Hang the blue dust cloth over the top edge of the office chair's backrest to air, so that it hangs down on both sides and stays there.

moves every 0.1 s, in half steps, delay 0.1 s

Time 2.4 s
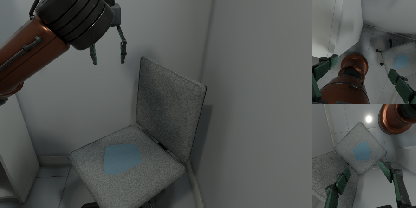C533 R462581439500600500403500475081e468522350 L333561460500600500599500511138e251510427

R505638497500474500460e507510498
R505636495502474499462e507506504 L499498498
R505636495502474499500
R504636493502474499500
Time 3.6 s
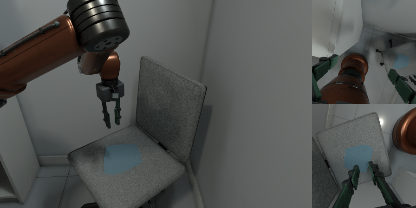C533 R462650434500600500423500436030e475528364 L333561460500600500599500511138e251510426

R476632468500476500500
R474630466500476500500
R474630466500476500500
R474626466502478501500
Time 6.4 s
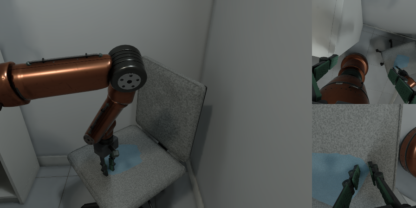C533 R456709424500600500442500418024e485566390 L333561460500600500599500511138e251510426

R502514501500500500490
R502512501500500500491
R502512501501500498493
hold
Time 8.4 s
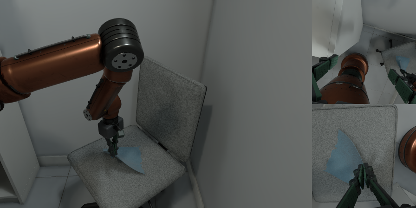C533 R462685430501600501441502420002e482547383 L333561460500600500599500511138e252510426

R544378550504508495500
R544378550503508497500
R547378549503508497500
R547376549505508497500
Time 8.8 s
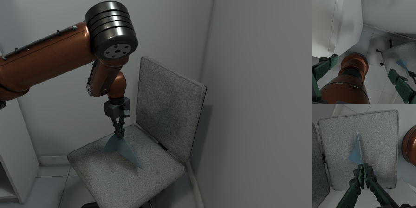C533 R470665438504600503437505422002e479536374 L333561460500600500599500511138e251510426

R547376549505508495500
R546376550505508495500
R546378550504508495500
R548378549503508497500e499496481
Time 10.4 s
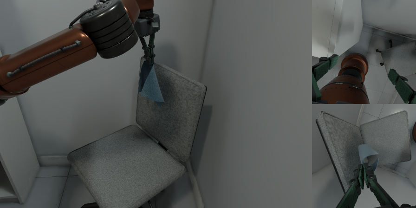C533 R499590469512599511426517434002e478535373 L333561460500600500599500511138e251510426

hold
hold
hold
hold
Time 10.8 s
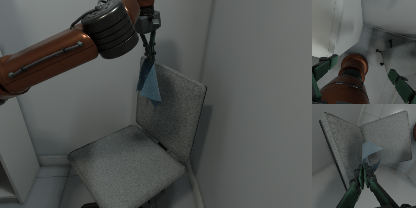C533 R499588470513599511426517435002e478535374 L333561460500600500599500511138e251510426

hold
hold
hold
hold
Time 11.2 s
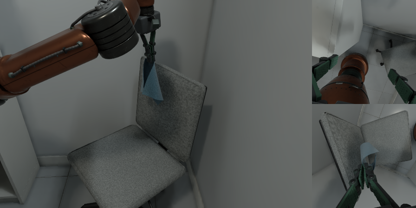C533 R499588470513599511426517435002e478535374 L333561460500600500599500511138e251510426

hold
hold
hold
R518504516503500497500
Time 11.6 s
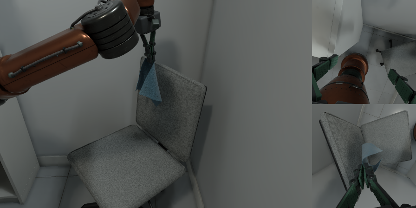C533 R499588470513599511426517435002e478535374 L333561460500600500599500511138e251510426

R538508534506500493500
R560514552509500490500
R573518564512500487500
R577518567512500487500
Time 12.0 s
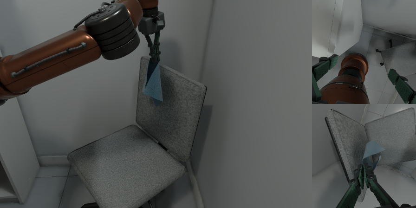C533 R506590476516598514427521435002e479537378 L333561460500600500599500511138e251510426

R577516565512500487500
R574512562510500488500
R570512559509500490500
R567510558507500491500
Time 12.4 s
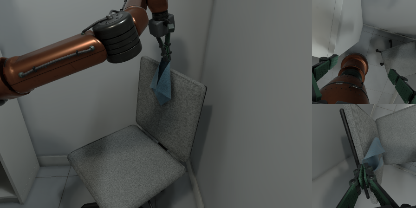C533 R518593486522596519428529437002e480543387 L333561460500600500599500511138e251510426

R567508558507502491500
R566508560507502491500
R565512558507500491500
R559520554507500491500
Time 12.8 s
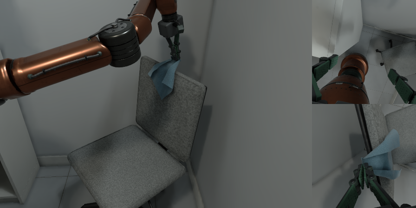C533 R529594496525594522429533438002e479551399 L333561460500600500599500511138e251510426

R551530546
R540538534
R526544524501500498500
R515548513
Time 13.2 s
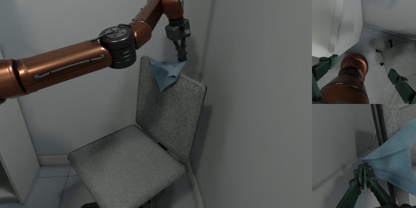C533 R537600503527593524430536438002e476558411 L333561460500600500599500511138e251510426

R505550504498500501500e498512506
R500552500
R498548499
R498534499499500502500
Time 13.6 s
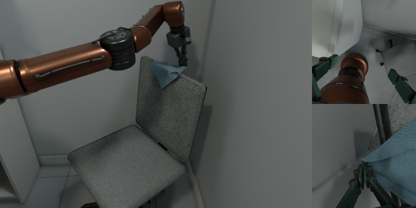C533 R539608504527594523430535438002e475561414 L333561460500600500599500511138e251510426

hold
hold
hold
hold
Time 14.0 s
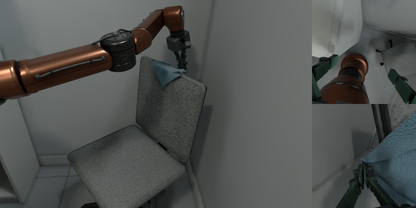C533 R538612504526594523429534438002e475562413 L333561460500600500599500511138e251510426

hold
hold
R499496498
hold
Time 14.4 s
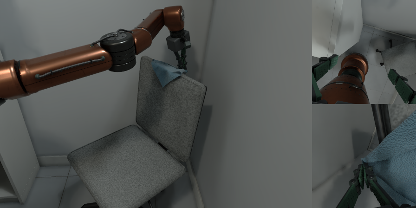C533 R538612504526594523429534438002e475562413 L333561460500600500599500511138e251510426

hold
R500498500
hold
hold
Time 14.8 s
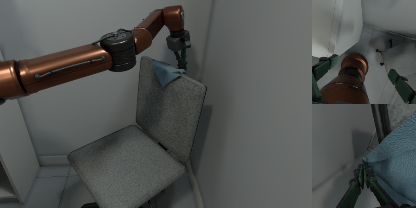C533 R538611504526594523429534438002e475562413 L333561460500600500599500511138e251510426

hold
R498498499500500500530
hold
hold
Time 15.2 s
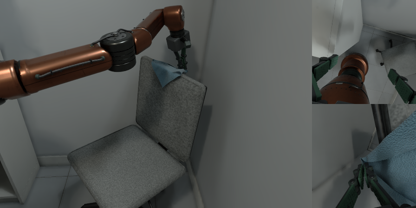C533 R538611504526594523429534438006e475562413 L333561460500600500599500511138e251510426

hold
hold
R501498498
hold
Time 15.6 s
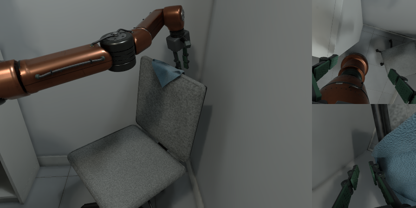C533 R538612504525594523429534438032e475562413 L333561460500600500599500511138e251510426

hold
R503486503
R509464507
R510440509
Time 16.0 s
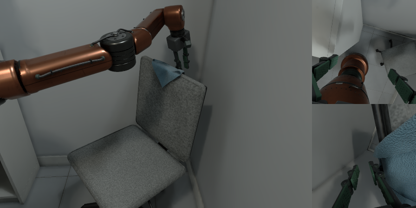C533 R539611504525594523429534438032e475562414 L333561460500600500599500511138e251510426

R507420506
R499402502
R491386493
R483374485
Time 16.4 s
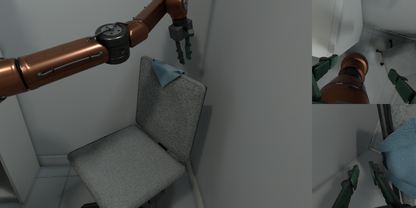C533 R540597506525594523429534438032e470559421 L333561460500600500599500511138e251510426

R475370478
R475382476
R477402479
R483432485
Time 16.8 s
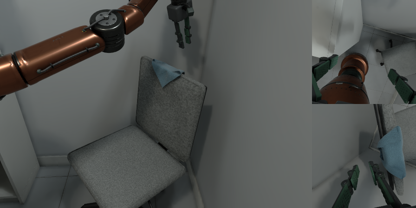C533 R536577502525594523430534438032e466550424 L333561460500600500599500511138e251510426

R490462491
hold
hold
hold
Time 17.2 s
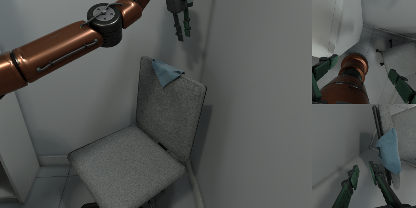C533 R535571501525594523429534438032e464546425 L333561460500600500599500511138e251510426

hold
hold
hold
hold
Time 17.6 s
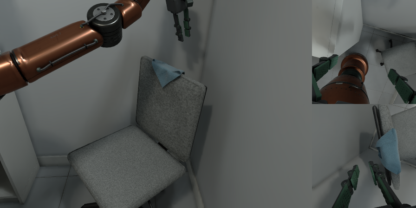C533 R535571501525594523429534438032e464546425 L333561460500600500599500511138e251510426

hold
hold
hold
hold
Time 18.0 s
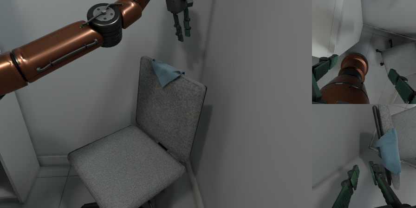C533 R535571501525594523429534438032e464546425 L333561460500600500599500511138e251510426

hold
hold
hold
hold
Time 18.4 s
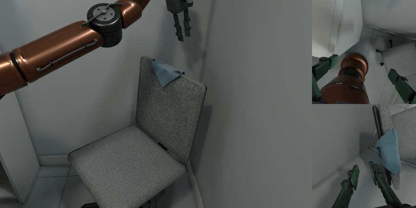C533 R535571501525594523429534438032e464546425 L333561460500600500599500511138e251510426

done
